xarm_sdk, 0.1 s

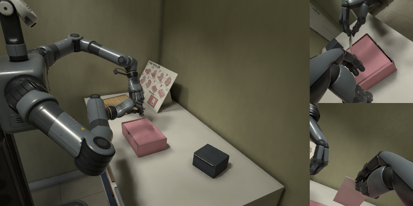R 512 -53 197, 76 22 -60, 64 -11 76, 0, tips 17 43 123, 24 54 124, 6 55 124, -13 51 119. L 546 110 173, 0 7 -100, -4 100 7, 50, tips 17 -14 124, 27 -80 125, 6 -80 125, -16 -80 121. Base. Camera 180 -947 681, 39 82 -42, 91 -42 3
right.set_servo_cartesian([512.5, -53.3, 197.3, 128.3, -12.9, 96.2])
right.set_gripper_position(0)
right.move_thumb(16.8, 42.6, 122.8)
right.move_index(24.1, 53.9, 124.3)
right.move_middle(5.6, 55.3, 124.5)
right.move_ring(-12.9, 50.6, 119.5)
left.set_servo_cartesian([546.3, 110.2, 172.7, 176.0, 0.0, -177.6])
left.set_gripper_position(440)
left.move_thumb(17.0, -14.0, 123.9)
left.move_index(26.6, -80.1, 124.9)
left.move_middle(5.6, -80.4, 124.9)
left.move_ring(-15.5, -79.9, 120.8)
base.move(0.0, 0.0, 0.0)

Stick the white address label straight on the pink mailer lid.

right.set_servo_cartesian([516.1, -53.1, 192.1, 128.4, -12.4, 96.8])
right.move_thumb(19.6, 58.5, 116.3)
right.move_index(23.1, 45.3, 120.6)
right.move_middle(5.6, 49.4, 121.6)
right.move_ring(-13.1, 50.6, 119.5)
left.set_servo_cartesian([547.9, 104.0, 172.6, 176.0, 0.0, -177.6])
left.set_gripper_position(438)
left.move_thumb(17.0, -13.8, 123.9)
left.move_index(26.4, -80.3, 124.9)
left.move_middle(5.6, -80.5, 124.9)
left.move_ring(-15.6, -79.7, 120.8)
